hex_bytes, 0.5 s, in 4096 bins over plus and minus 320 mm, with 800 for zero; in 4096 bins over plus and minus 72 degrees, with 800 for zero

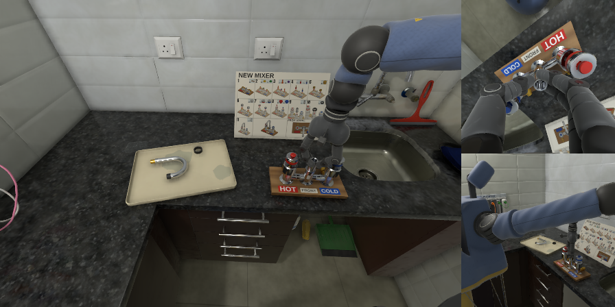R 287 489 466, 0 100 0, -78 0 63, 8, tips 0 -17 175, 15 5 174, -15 23 178. Base. Head -6 44. Camera 619, 0 70 72, 100 0 0

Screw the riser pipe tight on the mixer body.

7FE8008037FD802807E2680074E84880082280B8008E3856800800800800800
